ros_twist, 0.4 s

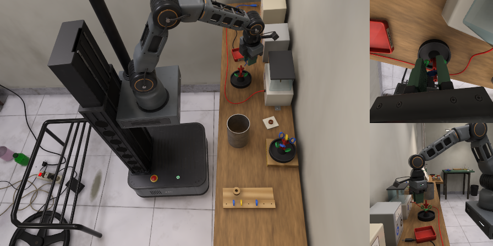R 512 87 111, -1 -1 -100, 44 -90 0, 20. Base. Camera 376 -771 1028, -13 52 -84, 99 1 -15

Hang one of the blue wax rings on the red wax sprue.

twist: {linear: {x: -0.005, y: -0.003, z: -0.013}, angular: {x: 0.00, y: -0.01, z: 0.01}}
gripper: {position: 0.019}
cmd_vel: {linear: {x: 0.000, y: 0.000}, angular: {z: 0.000}}
